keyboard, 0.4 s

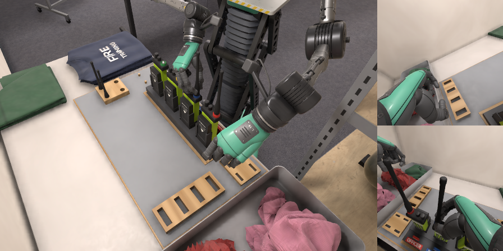R 22 559 589, 36 86 -36, -77 5 -64, 11, tips 15 34 124, 23 59 125, 7 59 125, -10 43 56, -22 42 51. L 75 515 329, -16 96 21, 81 0 59, 18, tips 17 -24 107, 17 -70 108, 6 -43 74, -10 -40 66, -22 -39 60. Base. Camera 786, 0 79 62, 100 0 0

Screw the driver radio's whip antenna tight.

R> d1 w1 e12 x11 thumb 1 0 0
